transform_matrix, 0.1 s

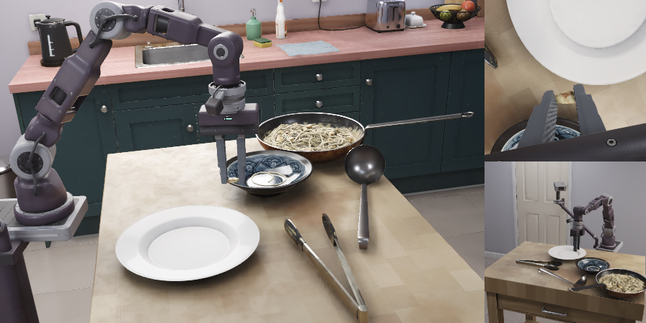R 536 -78 99, 0 -1 -100, -100 4 0, 23. Camera 603 -1133 594, -4 91 -40, 100 2 -5
matrix: -0.038 -0.999 -0.001 0.536 -0.999 0.038 -0.008 -0.078 0.008 0.001 -1.000 0.099; gripper: 0.023

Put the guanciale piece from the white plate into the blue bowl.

matrix: 0.006 -1.000 -0.002 0.558 -1.000 -0.006 0.005 -0.029 -0.005 0.002 -1.000 0.098; gripper: 0.021
